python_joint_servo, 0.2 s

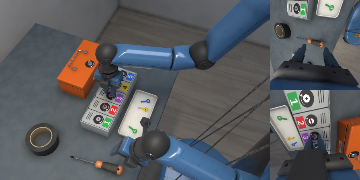R joints -17 19 78 0 -97 -68, 531 -80 93, -1 0 -100, 100 -10 -1, 20. L joints -7 -20 124 0 -79 92, 399 175 132, 42 -6 -90, -90 7 -42, 60. Torso joints 783. Camera 303 460 992, 13 -53 -84, -96 -27 3
right.servo_j([-0.292, 0.325, 1.370, 0.004, -1.700, -1.183])
right.gripper.move(0.020)
left.servo_j([-0.128, -0.357, 2.172, 0.001, -1.374, 1.614])
left.gripper.move(0.060)
torso.move(0.783)

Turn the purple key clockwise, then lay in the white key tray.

right.servo_j([-0.292, 0.321, 1.324, 0.002, -1.643, -1.181])
right.gripper.move(0.000)
left.servo_j([-0.126, -0.357, 2.171, 0.002, -1.373, 1.612])
